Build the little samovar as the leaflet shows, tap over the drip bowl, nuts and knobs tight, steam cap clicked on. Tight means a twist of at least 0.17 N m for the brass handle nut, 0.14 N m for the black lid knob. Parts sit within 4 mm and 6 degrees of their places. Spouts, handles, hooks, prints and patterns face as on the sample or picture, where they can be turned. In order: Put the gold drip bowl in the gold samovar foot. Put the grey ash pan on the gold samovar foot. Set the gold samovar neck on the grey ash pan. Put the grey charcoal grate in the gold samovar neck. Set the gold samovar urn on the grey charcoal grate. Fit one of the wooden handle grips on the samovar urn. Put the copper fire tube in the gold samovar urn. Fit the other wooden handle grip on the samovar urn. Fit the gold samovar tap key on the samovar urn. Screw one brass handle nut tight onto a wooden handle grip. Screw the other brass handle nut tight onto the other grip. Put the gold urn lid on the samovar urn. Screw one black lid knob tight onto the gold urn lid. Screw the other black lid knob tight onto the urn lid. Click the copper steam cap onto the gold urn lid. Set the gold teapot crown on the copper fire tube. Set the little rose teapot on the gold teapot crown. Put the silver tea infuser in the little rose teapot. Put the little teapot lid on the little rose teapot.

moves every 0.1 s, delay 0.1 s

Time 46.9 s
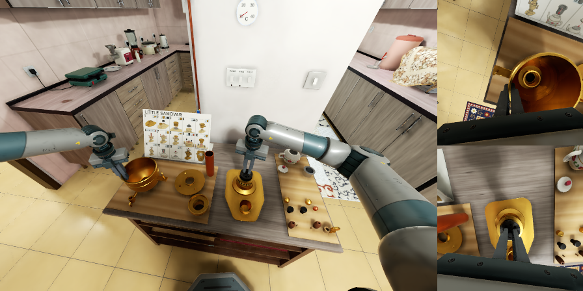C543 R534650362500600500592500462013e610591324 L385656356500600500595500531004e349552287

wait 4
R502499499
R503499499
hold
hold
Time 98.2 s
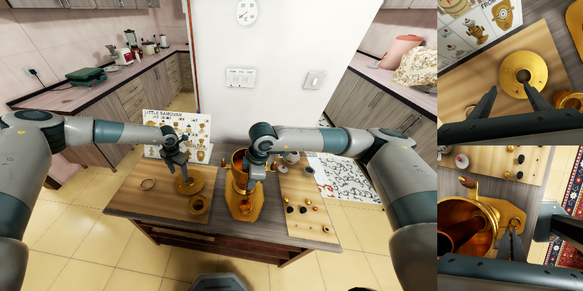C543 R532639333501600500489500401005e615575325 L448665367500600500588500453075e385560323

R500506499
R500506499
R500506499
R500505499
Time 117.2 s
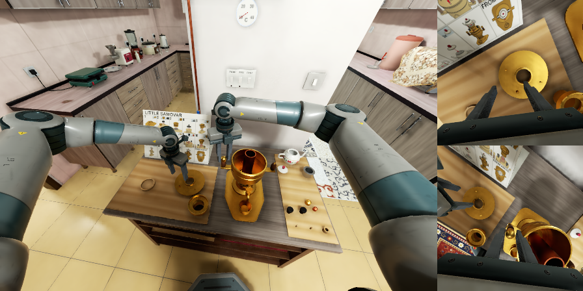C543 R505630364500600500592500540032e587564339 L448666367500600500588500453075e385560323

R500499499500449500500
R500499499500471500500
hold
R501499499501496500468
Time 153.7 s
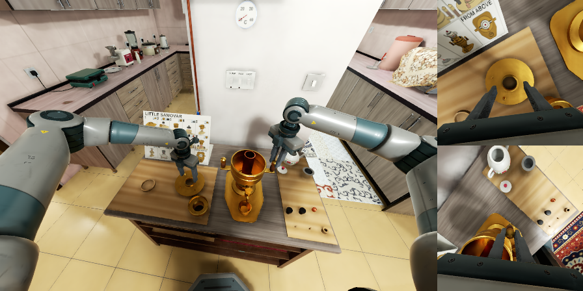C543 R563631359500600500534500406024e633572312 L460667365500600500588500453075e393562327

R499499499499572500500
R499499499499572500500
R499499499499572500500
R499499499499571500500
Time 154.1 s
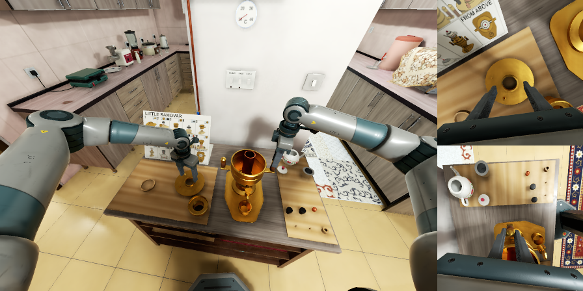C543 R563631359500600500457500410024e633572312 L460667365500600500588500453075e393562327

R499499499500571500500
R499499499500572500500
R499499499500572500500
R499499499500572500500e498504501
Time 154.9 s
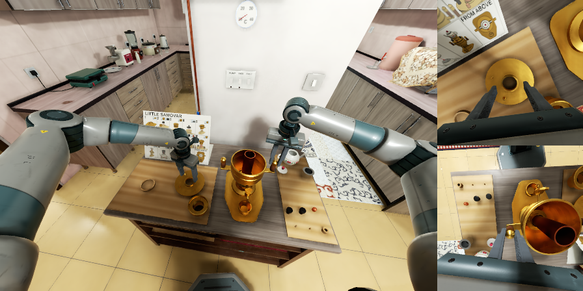C543 R563631359500600500410500543024e632576312 L460667365500600500588500453075e393562327

R499499499500572500500
R499499499500572500500e498504501
R499499499500572500500
R499499499499568500500
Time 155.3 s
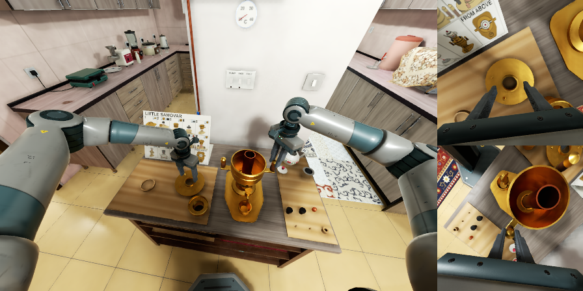C543 R562631359500600500467500594024e632578312 L460667365500600500588500453075e393562327

R499499499499550500500
R499500499500528500510
R499500499500512500508
hold
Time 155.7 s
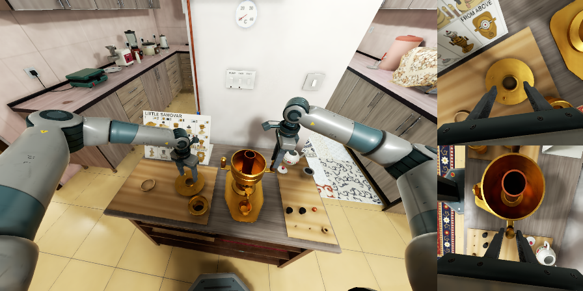C543 R562631359500600500518500598034e632579312 L460667365500600500588500453075e393562327

R500499498
R500499498500496500500
R500499498500477500500
R499499499500455500500
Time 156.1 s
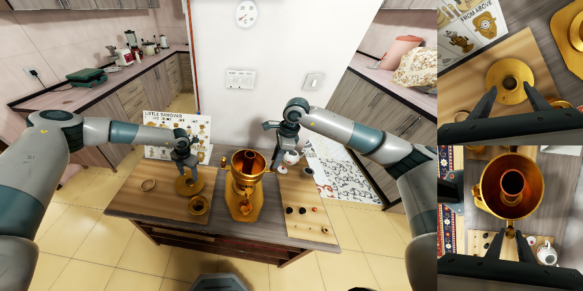C543 R563631359500600500518500598032e632579311 L460667365500600500588500453075e393562327

R499498499500438500500
R499498499500429500500
R500498499500427500500
R500499499501426500500e501492501
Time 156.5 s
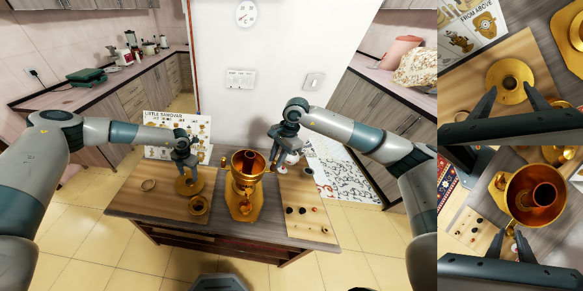C543 R562631359500600500455500589032e632578312 L460667365500600500588500453075e393562327

R500499499501426501500
R499499499501425501500
R499499498500425500500
R500499499501425500500
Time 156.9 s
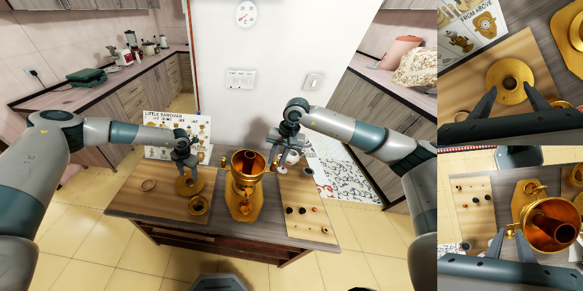C543 R563632359499600500404499528032e633576311 L460667365500600500588500453075e393562327

R499498499501426500500
R500499499501426500500
R499499499500426500500
R499499499500425500500
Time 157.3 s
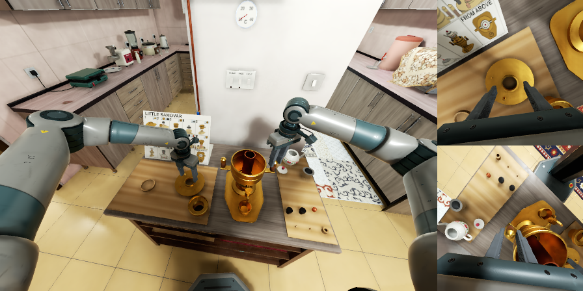C543 R563631359500600500414500449032e633574312 L460667365500600500588500453075e393562327

R499499499500425500500e500493502
R499499499501425501500
R500498499501426500500
R500498498500426500500
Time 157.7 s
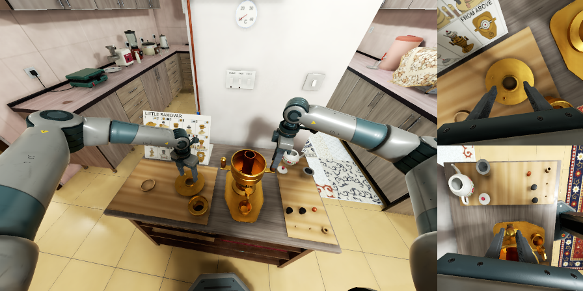C543 R563631359499600500479500402032e633572312 L460667365500600500588500453075e393562327

R499499498500426500500
R499499499500425500500
R499499499501425500500
R499499499501425500500
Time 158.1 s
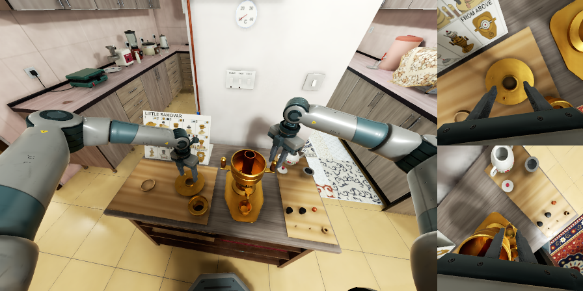C543 R563631359499600500557500418032e633571312 L460667365500600500588500453075e393562327

R499499499501426500500
R499499499500426500500e498494503
R500498499500426500500
R500498499500426500500
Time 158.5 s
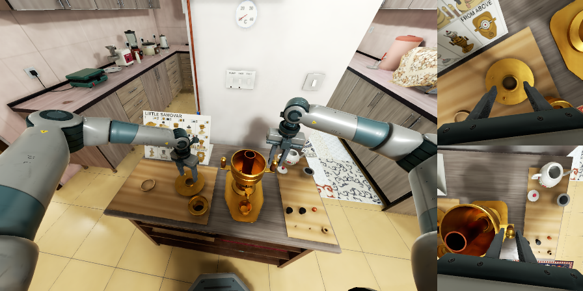C543 R562631359499600500599501486032e633570312 L460667365500600500588500453075e393562327

R500499499501426500500
R499499499501429500500
R499499499501448500500
R499499499500470500500
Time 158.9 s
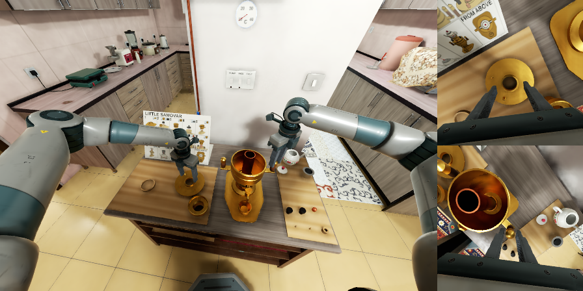C543 R563631359499600500579501561032e634569312 L460667365500600500588500453075e393562327

hold
R500499499500496500468
hold
hold
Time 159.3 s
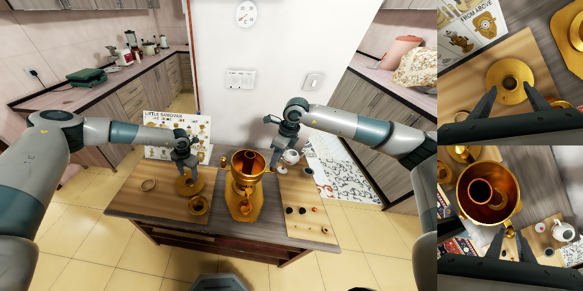C543 R563631359499600500568501574024e634569312 L460667365500600500588500453075e393562327

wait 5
R500499498
hold
hold
R500499498500523500500
R500499498500546500500
R500499499500564500500
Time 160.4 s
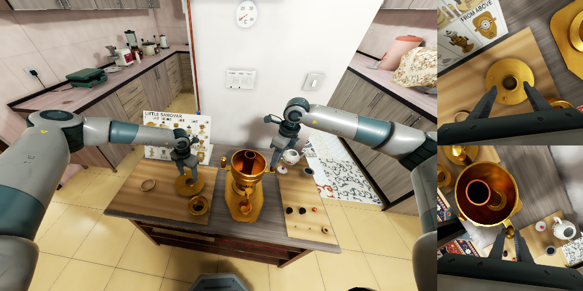C543 R563631359499600500575501566023e634569312 L460667365500600500588500453075e393562327

R500499499499571500500e499502501
R500499499499573500500
R500499499499575500500
R500499499499575500500
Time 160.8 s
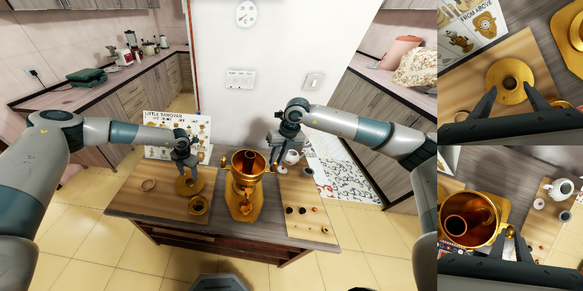C543 R563631359499600500600501495023e634569312 L460667365500600500588500453075e393562327

R500499499499575500500
R500499499499575500500
R500499499499575500500
R500499499499575499500e496503503
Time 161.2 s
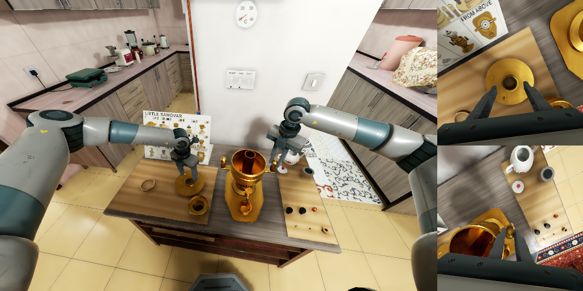C543 R563631359499600500564501423023e634571311 L460667365500600500588500453075e393562327

R500499499499574499500
R499499499499574499500
R499499499499574500500
R499499499499575500500
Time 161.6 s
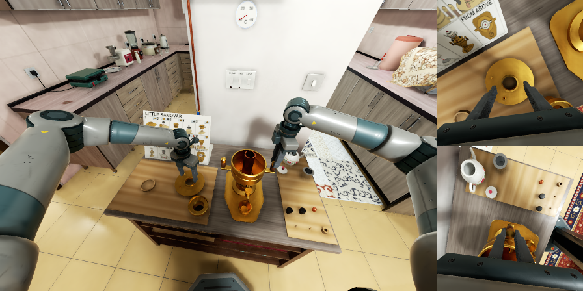C543 R563632359500600500488500401023e633572312 L460667365500600500588500453075e393562327

R499499499499575500500
R499499499499575500500e499502501
R499499499499575500500
R499499499500575500500
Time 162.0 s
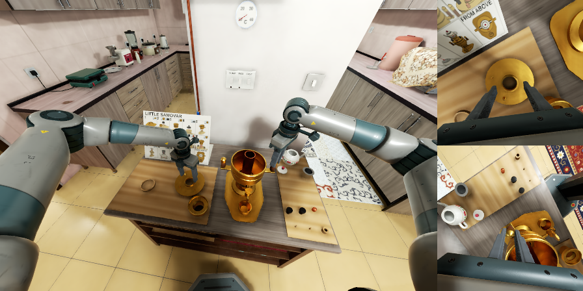C543 R563632359500600500419500441023e633574312 L460667365500600500588500453075e393562327

R499499499500575500500
R499499499500574500500
R500499499500574500500
R500499499500574500500
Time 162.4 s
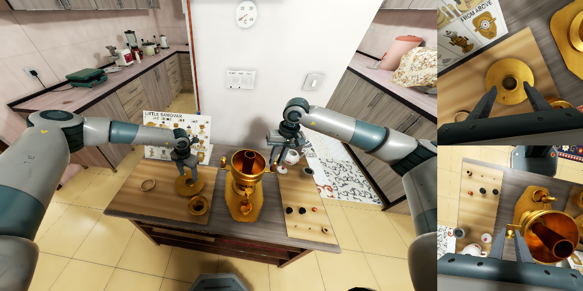C543 R563631359500600500402500519023e633575312 L460667365500600500588500453075e393562327

R500499499499575500500
R500499499499575500500
R500499499499575500500
R500499499500575500500e498503501
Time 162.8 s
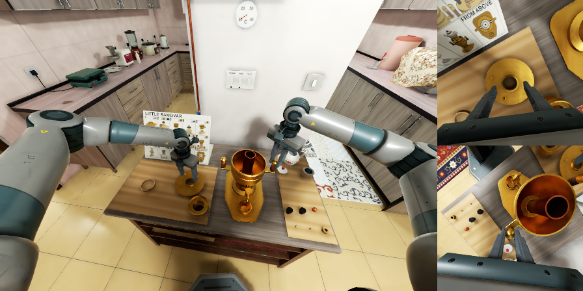C543 R563632359499600500447500585023e632577311 L460667365500600500588500453075e393562327

R500499499500571500500
R500499499499552500500
R500499498499530500510
R500499498499512500509
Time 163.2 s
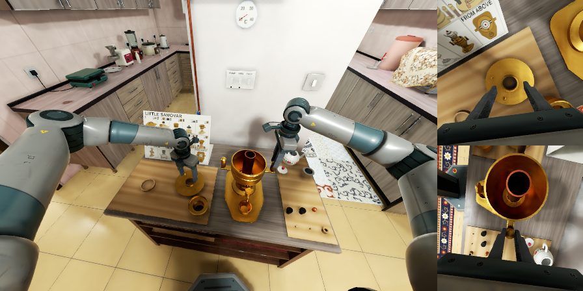C543 R563632359499600500515500599023e632578311 L460667365500600500588500453075e393562327

hold
R499499499500501500500
R499499499500496500500
R499499499500477500500
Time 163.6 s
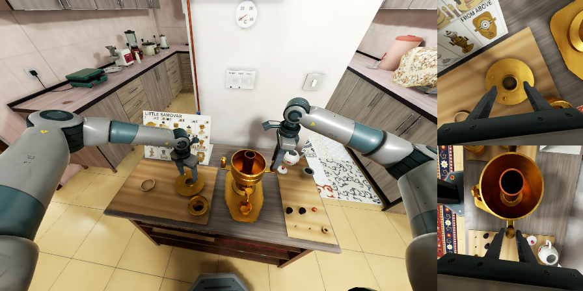C543 R563632359499600500521501598032e632578311 L460667365500600500588500453075e393562327

R499499499501455500500
R499499499501438500500
R499499499501430500500
R500499499501427500500
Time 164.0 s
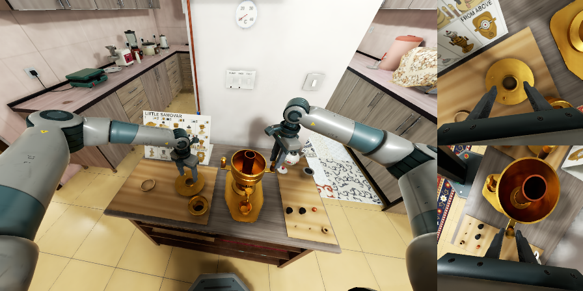C543 R563632359499600500474500597032e632578311 L460667365500600500588500453075e393562327

R500499499500426500500
R500498499500426500500
R499498499501426500500
R499499499501425501500e501492501
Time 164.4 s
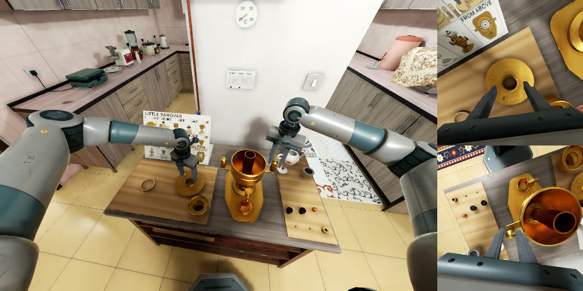C543 R563632359500600499412500548032e632577311 L460667365500600500588500453075e393562327

R499499498501425501500
R500499498501425500500
R499499499501426500500
R499499499500426500500
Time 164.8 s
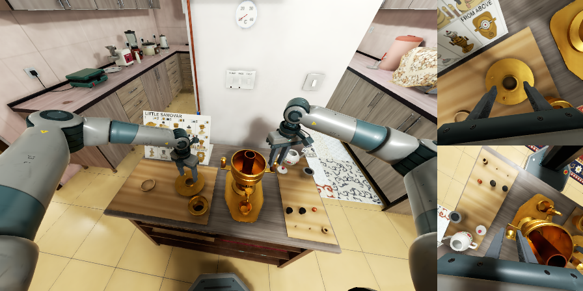C543 R563632359499600500405499468032e633574311 L460667365500600500588500453075e393562327

R499499499500426500500
R499499499500425500500
R499499499501425500500
R499499499501425500500
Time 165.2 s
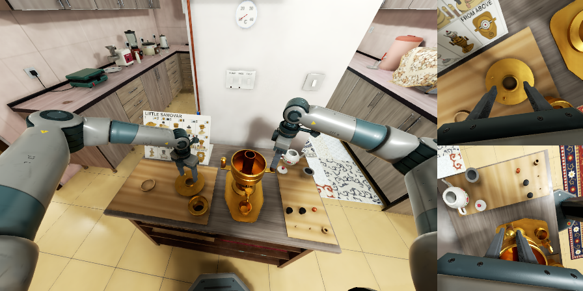C543 R563632359500600500458499409032e633573312 L460667365500600500588500453075e393562327

R500498499501426500500
R500498499500426500500e499495502
R499499499500426500500
R499499499500426500500
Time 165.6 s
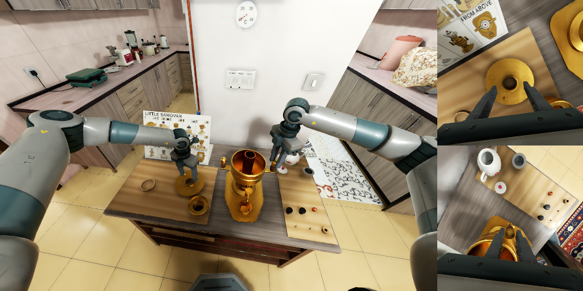C543 R563632359500600500538500408032e633572312 L460667365500600500588500453075e393562327

R499499498500425500500
R499499499500425500500
R500499499501425500500e499494502
R500499499501426500500
